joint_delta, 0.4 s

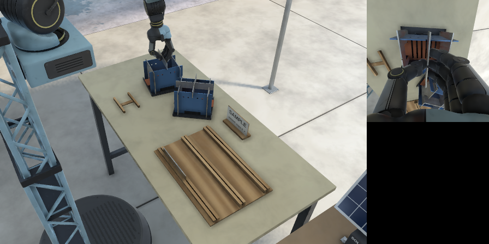R joints -19 63 11 101 -52 17 87, 650 291 1026, 11 -1 -99, 97 -22 11, 0, tips 0 -12 175, 30 9 177, 0 8 177, -30 7 177. Torso joints 898. Camera -106 -1020 1940, 41 61 -67, 83 -56 0

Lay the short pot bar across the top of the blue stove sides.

R509506511496502510485500t500523487i500490495m500488495r500488495
